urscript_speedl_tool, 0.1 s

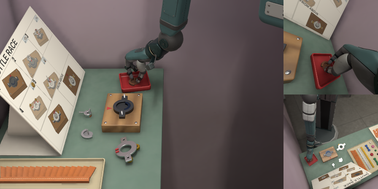R -60 835 1210, -11 99 9, -77 -14 62, 6, tips 15 32 125, 15 61 125, 6 44 74. Base. Camera 861, -3 60 80, 100 4 0

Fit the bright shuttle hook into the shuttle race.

speedl(in_tool([0.000, 0.007, -0.049, 0.00, 0.00, 0.00]), a=5)
rq_move(241)
set_thumb([0.000, 0.000, 0.000])
set_index([0.000, 0.000, 0.000])
set_middle([0.000, 0.000, 0.000])
set_base([0.000, 0.000, 0.00])
